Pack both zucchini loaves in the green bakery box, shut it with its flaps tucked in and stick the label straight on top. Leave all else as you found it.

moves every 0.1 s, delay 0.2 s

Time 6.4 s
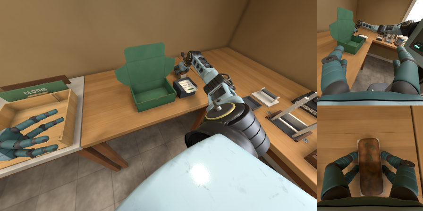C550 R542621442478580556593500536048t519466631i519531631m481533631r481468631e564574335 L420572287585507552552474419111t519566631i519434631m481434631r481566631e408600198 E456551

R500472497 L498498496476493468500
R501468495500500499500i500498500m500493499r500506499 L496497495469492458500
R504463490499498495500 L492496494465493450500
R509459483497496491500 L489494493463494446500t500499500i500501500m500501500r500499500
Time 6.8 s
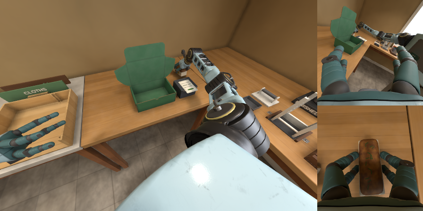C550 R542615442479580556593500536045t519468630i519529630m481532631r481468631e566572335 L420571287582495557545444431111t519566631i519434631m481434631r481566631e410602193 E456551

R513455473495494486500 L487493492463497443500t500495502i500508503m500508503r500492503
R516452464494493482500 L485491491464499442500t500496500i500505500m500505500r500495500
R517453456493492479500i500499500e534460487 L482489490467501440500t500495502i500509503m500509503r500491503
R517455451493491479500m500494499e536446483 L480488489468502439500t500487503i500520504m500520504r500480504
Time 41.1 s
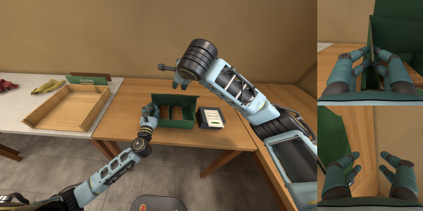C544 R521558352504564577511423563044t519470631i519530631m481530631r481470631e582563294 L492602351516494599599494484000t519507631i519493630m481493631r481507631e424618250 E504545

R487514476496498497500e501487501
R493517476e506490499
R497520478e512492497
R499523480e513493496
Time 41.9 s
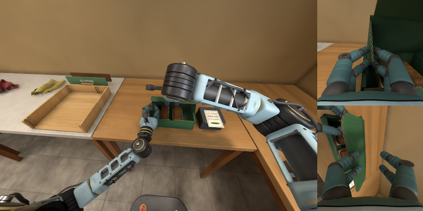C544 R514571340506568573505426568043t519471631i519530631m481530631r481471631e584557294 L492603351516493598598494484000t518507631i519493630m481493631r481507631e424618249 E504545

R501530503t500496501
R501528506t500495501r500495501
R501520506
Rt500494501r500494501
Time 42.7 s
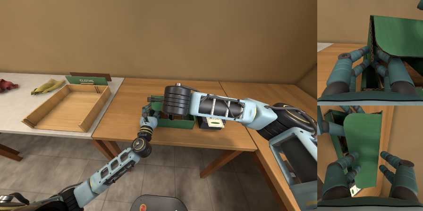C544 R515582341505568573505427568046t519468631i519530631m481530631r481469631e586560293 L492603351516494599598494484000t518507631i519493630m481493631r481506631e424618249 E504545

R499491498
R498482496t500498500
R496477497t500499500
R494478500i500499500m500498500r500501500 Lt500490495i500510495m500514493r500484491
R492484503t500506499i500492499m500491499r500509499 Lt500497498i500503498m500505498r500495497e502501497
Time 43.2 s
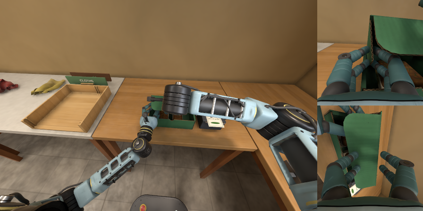C544 R514578340505568573505427568047t519467631i519530631m481530631r481467631e585559294 L492602351516494599598494484000t518507631i519493630m481493631r481506631e424618250 E504545

R490488505t500512497i500484496m500484496r500517496 L501499498t500501500i500499500m500499500r500501500e504502495
R486492505t500513497i500482495m500483495r500520495 Lt500503500i500497500m500497500r500503500e507503492
R484495505t500496501i500507501m500507501r500495501 L500499496t500505500i500495500m500495500r500505500e508504489
R487497503m500513503 L499500486t500507500i500493501m500493500r500507500e509505477
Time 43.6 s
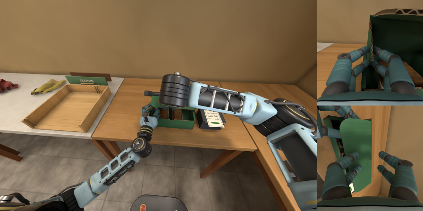C544 R512574341506568573505427568029t519475629i519520629m481520629r481477629e581556295 L492602351516494598598494484001t518508631i519491630m481491631r481508631e426619248 E504545

Rt500490502 L498501475t500505500i500493500m500494499e506504467
Rt500493501 L497501466i500496501
L494500465500500500500i500500501
R500500499 L486498476498501500500i500501500m500501500
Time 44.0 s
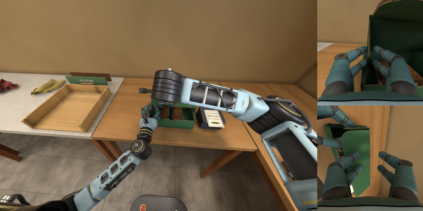C544 R508573342506568573505427568042t518471631i519529631m481529631r481471631e578556296 L492602346516494598598494483014t518515631i519484631m481483631r481514631e427620240 E504545

L476496490496501500500e481495485
L468493504493502499500m500502500e479494494
L463491514491503499500e472491507
L462489524487504498500m500501500e463486526
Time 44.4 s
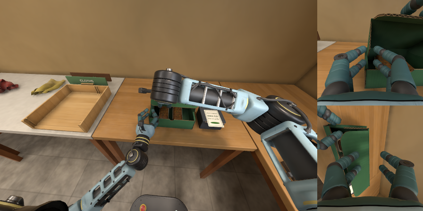C544 R508573342505568573505427568045t518469631i519530631m481530631r481470631e578556296 L487602340517496598598493483014t518515631i519485631m481484631r481515631e422618234 E504545

L463488533484505498500e456479544
L469489543479506497500e457473561
Rt500499501 L477490551474507496500e465467572
L488492559469508495500e480464581
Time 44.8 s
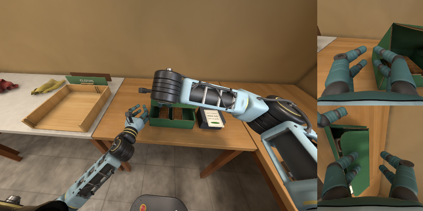C544 R508573342505568573505427568046t518468631i519530631m481530631r481470631e578556296 L475599348522510597597489479014t518515631i519485631m481485631r481515631e409613245 E504545

L499494562465509494500e497462584
L509498561463509494500e514463582
Rt501499500 L518501557462510493500
Rt501500499 L527507549461511492500
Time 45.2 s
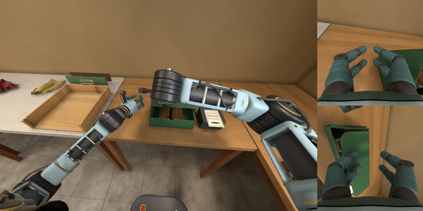C544 R508573342505568573505427568046t518468632i519530631m481530631r481470631e578556296 L472599369532543584594474478014t518515631i519485631m481485631r481515631e406602270 E504545

L533512540461511491500
L537517528463511490500
L537520518466509491500
L536523509471508492500
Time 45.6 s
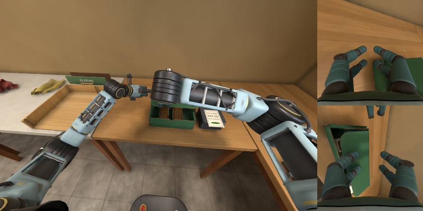C544 R508573342505568573505427568045t519469631i519530631m481530631r481470631e578556296 L479602382544568559589459481014t518515631i519485631m481485631r481515631e419591290 E504545

Rt499500500 L534524502475507494500
L530524497481505495500
L525521494486503497500
L517514494492502498500
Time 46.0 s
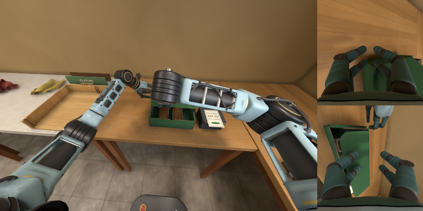C544 R508573342505568573505427568045t519469631i519530631m481530631r481470631e578556296 L490609385555578531583446489014t518515631i519485631m481485631r481515631e433583299 E504545

hold
hold
hold
hold
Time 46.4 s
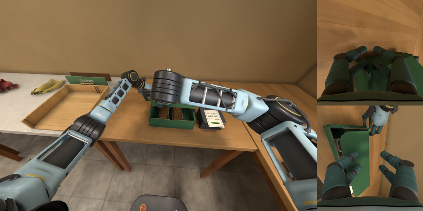C544 R508573342505568573505427568045t518469631i519530631m481530631r481470631e578556296 L495614384557579522582443492014t518515631i519485631m481485631r481515631e438582300 E504545

R500508497t500500501
R500517496
R500525496e504509498
R500528498r500499500 L501500498
R501528501r500498500
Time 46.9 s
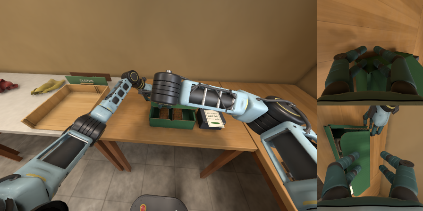C544 R508576341505568573505427568044t518470631i519530631m481530631r481470631e579558296 L495614384557579522582443492014t518515631i519485631m481485631r481515631e438582300 E504545

R501528504
R501529506t501498500
R501528508
R501528507
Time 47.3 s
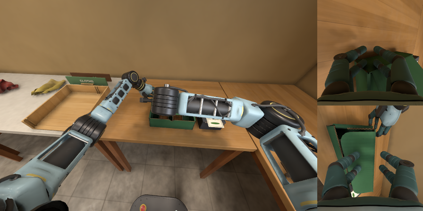C544 R508586342505568573505427568044t518470631i519530631m481530631r481470631e580562295 L495615384557579522582443492014t518515631i519485631m481485631r481515631e438582300 E504545

R501526505
R501520503r500499500
hold
Lr500499500
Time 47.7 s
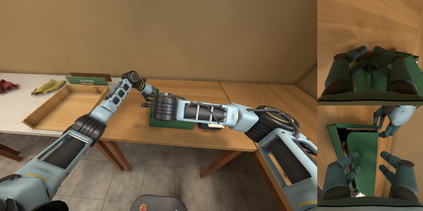C544 R508595344505568573505427568046t519469631i519530631m481530631r481469631e580566294 L495615384557579522582443492014t518515631i519485631m481485631r481515631e438582300 E504545

Lm500501500
Rt499500500
hold
R501503501498500500500
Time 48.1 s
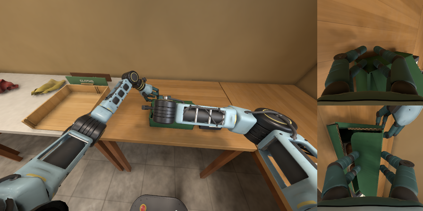C544 R508596344505568573505427568046t518469631i519531631m481531631r481469631e580566294 L495614384557579522582443492014t518515631i519485631m481485631r481515631e438582300 E504545

R501508502493500500500t500501500r500500501 Lm500502500
R501512502488500501500
R501513502484500501500r500501501
R501511499481501502500t500498499i500502500m500502499r500498500e496500502
R501509496479501502500m500502499
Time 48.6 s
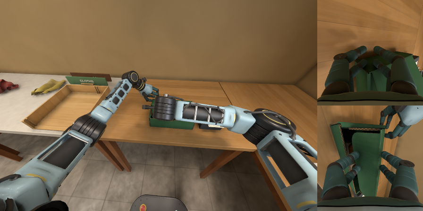C544 R508599344505575565506434575047t519469631i519531631m481531631r481468631e580567294 L495614384557579522582443492014t518515631i519485631m481485631r481515631e438582300 E504545

R501505493479500502500t500495499i500505499m500505499r500495499 Lr500501500
R500503492482500501500i500504500m500504500r500497500 Lr500501500
R500501492486500501500t500495500i500505500m500506500r500496500 Lr500500501
R500501492490500501500t500497501i500504500r500497500 Lr500499500
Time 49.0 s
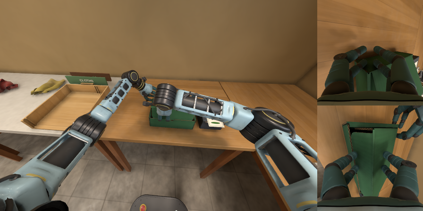C544 R508601342504588548507452588058t519464630i519538631m481537630r481464631e578566295 L495614384557579522582443492014t518515631i519485631m481485631r481515631e438582300 E504545

R500503492t500496501i500505500m500505500r500496500
R500507491
R500511491t500498500i500502500m500503500r500497500
R500514491500500500500i500500501m500501501
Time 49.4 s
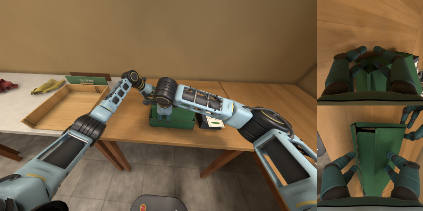C544 R508602340503591540507460591069t519459631i519545631m481545630r481460631e577566295 L495614384557579522582443492014t518515631i519485631m481485631r481515631e438582300 E504545

R500517492502500500500i500498501m500499501
R500519493504500500500i500496501m500497501
R500519495505500500500i500494501m500495501
R500518496505500499500i500494500m500494501 Lm500500499
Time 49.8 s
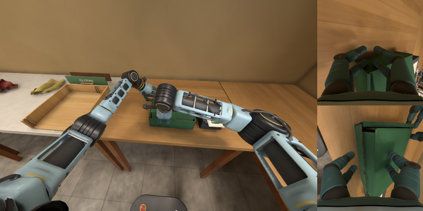C544 R507606338503591542507458590073t519458631i519547631m481547631r481458631e578569294 L495614384557579522582443492014t518515631i519485631m481485631r481515631e438582300 E504545

R500516497504500499500i500493500 Lr500500499
R500513497i500493500m500494500
R500509498m500494500
Ri500494500
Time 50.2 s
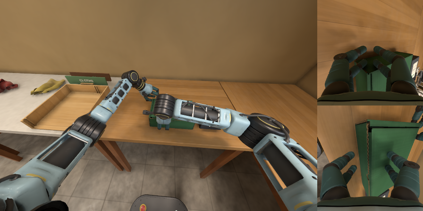C544 R507612337504588547507453588069t519458631i519544631m481544631r481458631e579572293 L495614384557579522582443492014t518515631i519485631m481485631r481515631e438582300 E504545

Rm500495500
Lm500500501
Ri500495500 Lr500500501
hold
R500499499m500496500 L500498499
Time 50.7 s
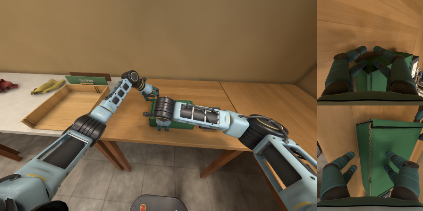C544 R507613337504588547507453588067t519458631i519542631m481542631r481458631e579572293 L495614384557579522582443492014t518515631i519485631m481485631r481515631e438582300 E504545

R501492499 L500491501
R501483499500499500500t500501500i500496500m500497500r500501500e501491502 L500483504
R504473498503499500500t500505500i500493500m500493500r500507500e505486502 L496474507501498500500
R508466498507498500500t500510499i500488499m500488499r500515499 L489469508501496500500
R516464498513496500500t500504500i500496500m500496500r500504500 L477468510500493500500
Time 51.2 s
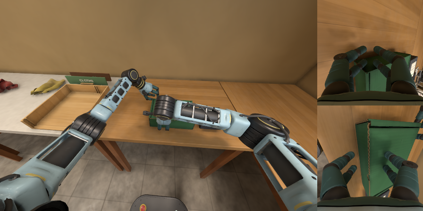C544 R508609337504588547506452588062t519460631i519537631m481538631r481460631e579570293 L495610385557579522582443492014t518515631i519485631m481485631r481515631e438580301 E504545

R524466499518495499500t500505500i500495500m500495500r500505500 L467467510499491499500
R530470504523493499500t500505500i500497500m500496500r500504500 L461464505497490498500
R533475509525492499500t500505500 L459460497496489498500
R530481511523492500500t500502500i500499500m500499500r500501500 L463462493496490498500
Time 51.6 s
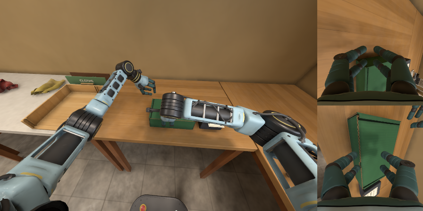C544 R515597338501576565501435576045t519469631i519530631m481530631r481469631e588566291 L484598388556579527581442501014t518515631i519485631m481485631r481515631e434576302 E504545

R524485509518493500500t500504500i500493499m500493499r500506499 L470468492496492499500
R515491505511496500500t500500501i500500501m500499500r500501500 L481480495
R508495502506498500500t500505499i500492499m500492499r500508499 L490489497
Rt500501500i500502500m500502500r500499500
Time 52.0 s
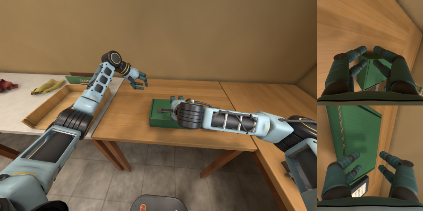C544 R522593341495563577496422563039t519471631i519526631m481526631r481473631e599565285 L476589387554579528580441510014t518515631i519485631m481485631r481515631e428574302 E504545

Ri500502500
R500500499
Rt500499500
hold
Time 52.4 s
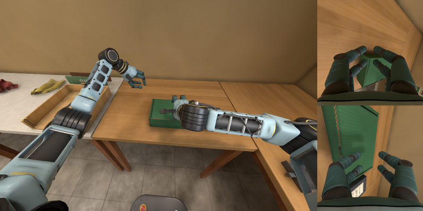C544 R523592341495561579496421561039t519472631i519528631m481528631r481472631e600565284 L475588387554579528580441511014t518515631i519485631m481485631r481515631e428574302 E504545

B499500499
B494503489
B484507472
B473512454
B466515444
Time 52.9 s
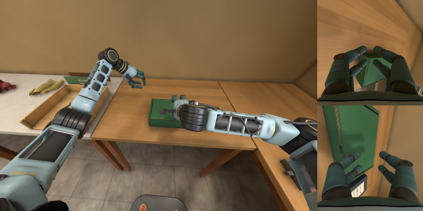C545 R523593341495562578496421562040t519472631i519528631m481528631r481472631e600565282 L475589386554579528580441511014t518515631i519485631m481485631r481515631e427573301 E504545

B465515443
B470513451
B481509467
hold
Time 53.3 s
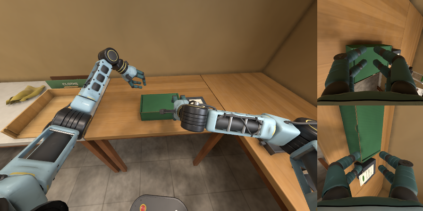C544 R523592342495561579496421561040t519472631i519528631m481528631r481472631e600566285 L475588387554579528580441511014t518515631i519485631m481485631r481515631e428574304 E504545

hold
hold
hold
hold
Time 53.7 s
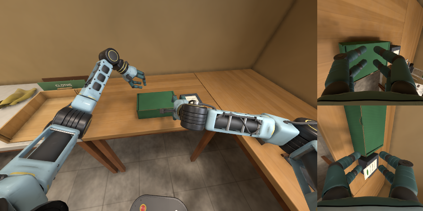C544 R523593341495562578496421562040t519472631i519528631m481528631r481472631e600565283 L475589387554579528580441511014t518515631i519485631m481485631r481515631e428573301 E504545

hold
hold
hold
hold
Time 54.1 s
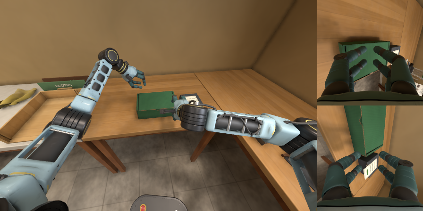C544 R523592342495561579496421561040t519472631i519528631m481528631r481472631e600565284 L475588387554579528580441511014t519515631i519485631m481485631r481515631e428574302 E504545

hold
hold
hold
hold
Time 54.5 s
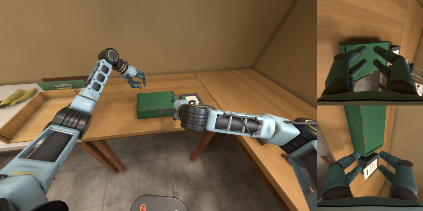C544 R523592341495561579496421561040t519472631i519528631m481528631r481472631e600565284 L475588387554579528580441511014t518515631i519485631m481485631r481515631e428574302 E504545

R515504502500498501500t500501500i500498500m500499500r500501500 L500504499
R531509505500496503500t500505499i500493499m500494499r500507499 L501509499
R551516508502495503500t500505500i500495500m500496500r500504500 L501514499
R564520510505495503500t500504500i500496500m500496500r500504500 L502518498
R569523508508496501500t500503501i500498501m500497501r500503501 L501519498
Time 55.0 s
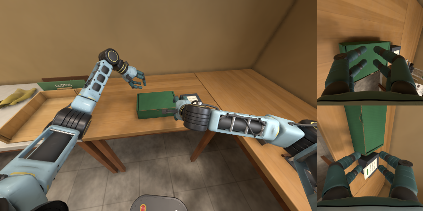C544 R528594343492562578496421561034t519475630i519524631m481525630r481475630e608566277 L475590387554579528580441511014t518515631i519485631m481485631r481515631e428575302 E504545

R567523506510497500500t500502500i500496500m500497500r500503500 L501518499
R554521506510498498500t500506498i500489497m500490497r500510497 L500515499
R538518507508499498500t500502499i500497499m500497499r500503499 L500512499
R521512506t500500501i500502501m500501501r500499501
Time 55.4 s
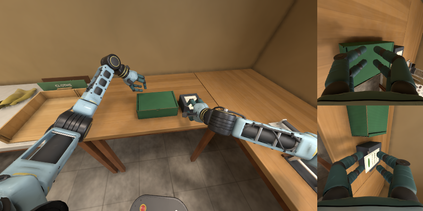C544 R549601346488555583495416554026t519478631i519521631m481522631r481479631e621566258 L475596387554579528580441511014t518515631i519485631m481485631r481515631e427578301 E504545

R510506504 L499504499
hold
hold
R499499499i500501500
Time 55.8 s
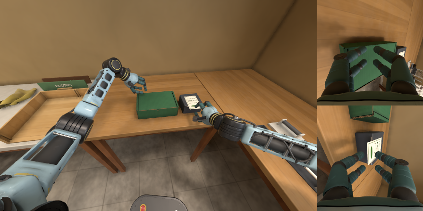C544 R556605348488550586493414550024t519479631i519520631m481520631r481480631e623566254 L475599387554579528580441511014t518515631i519485631m481485631r481515631e427578300 E504545

Re500496503
hold
hold
hold
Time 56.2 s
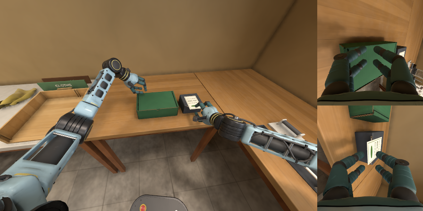C544 R556605348488550586493413550025t519479631i519521631m481521631r481479631e623565255 L475599387554579528580441511014t518515631i519485631m481485631r481515631e427578300 E504545

hold
hold
hold
R499499500
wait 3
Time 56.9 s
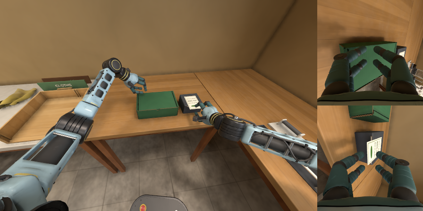C544 R556605348488550586493414550025t519479631i519521631m481521631r481479631e623565255 L475599387554579528580441511014t518515631i519485631m481485631r481515631e427578300 E504545

hold
R498503505
R496507511t500501500i500499500r500501500
R496511517t500505498i500494498m500494498r500506498
R496512520t500505500i500495500m500495500r500505500
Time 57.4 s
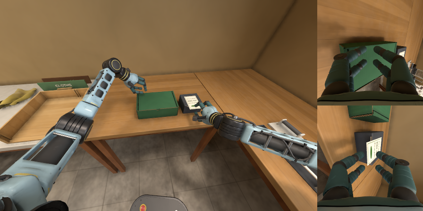C544 R556606350488550586493413550025t519480631i519521631m481521631r481479631e622566256 L475598387554579528580441511014t518515631i519485631m481485631r481515631e427578301 E504545

R497511519t500504500i500496500
R497509515t500503501i500497501m500497501r500503501
R498506510t500505500i500496500m500496500r500504500
R499503505t500505500i500495500m500495500r500505500
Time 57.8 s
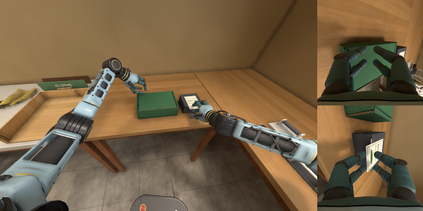C544 R555609356488550586493414550015t519485631i519516631m481516631r481484631e619568261 L475599387554579528580441511014t518515631i519485631m481485631r481515631e427578300 E504545

R499501502t500505500i500495500m500495500r500505500
Rt500505500i500495500m500496500r500505500
Rt500505500i500495500m500495500r500505500
Rt500505500i500495500m500495500r500505500
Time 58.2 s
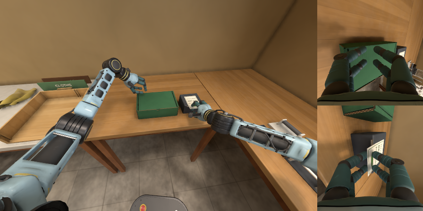C544 R554610358488550586493414550003t519491631i519510631m481511631r481490631e618569262 L475599387554579528580441511014t518515631i519485631m481485631r481515631e427578300 E504545

Ri500497500m500495500r500505500
Rt500503498i500496498m500497498r500503498
Rt500506496i500490495m500491495r500508496
Rt500510494i500484491m500485492r500513492
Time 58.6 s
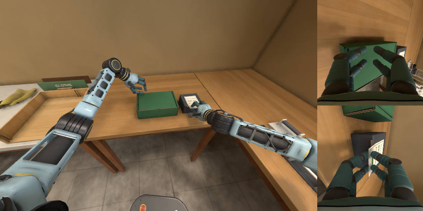C544 R554610358488550586493413550000t519493631i519508631m481508631r481494631e618569262 L475599387554579528580441511014t518515631i519485631m481485631r481515631e427578300 E504545

R500495499t500511495i500484492m500485492r500514493
R500488499
R500480499501500500500r500512494
R500474499t500509496m500485493
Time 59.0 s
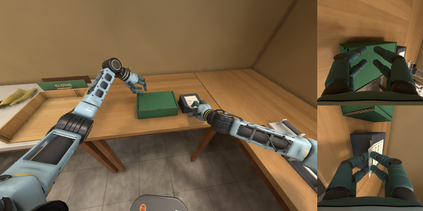C544 R554609358488550586493413550000t519495630i519507631m481507630r481495630e619568262 L475599387554579528580441511014t518515631i519485631m481485631r481515631e427578300 E504545

R500468498
R499463499500500500500i500484492
R499459500
R499458500
